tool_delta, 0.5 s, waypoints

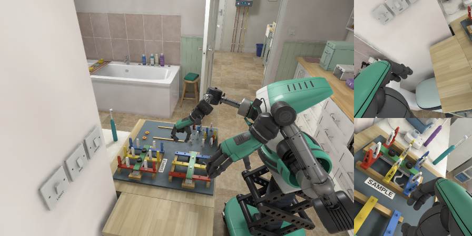R 27 689 883, -1 100 -4, -98 0 21, 31, tips 15 25 124, 24 71 125, 6 71 125, -10 40 66, -21 39 59. L 158 467 464, 0 100 0, 100 0 9, 96, tips 15 12 123, 21 -106 124, 4 -106 125, -13 -107 122, -28 -104 102. Base. Camera 831, 0 53 85, 100 -1 0

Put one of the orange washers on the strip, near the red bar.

R411687497500496500502t500498500i500500500m500500500r500500500l501500500 L500500500 B500500500
